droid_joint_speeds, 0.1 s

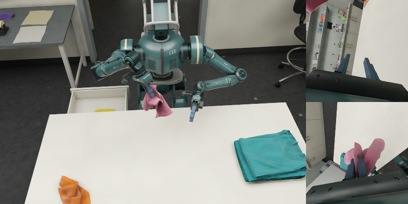R joints 107 25 -63 76 98 -100 -71, 520 -73 1246, 25 37 -89, -73 -53 -43, 9. L joints 25 58 -48 140 -3 -54 -24, 454 150 983, 90 -33 -30, -31 4 -95, 42. Torso joints 384. Base. Camera 1593 -52 2281, -70 -1 -71, 3 100 -4

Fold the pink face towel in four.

[0.01, 0.00, 0.01, -0.04, -0.05, 0.05, 0.03, 0.95, -0.09, 0.02, -0.06, -0.06, -0.51, 0.29, -0.15, 0.62, 0.000, 0.000, 0.000, 0.00]
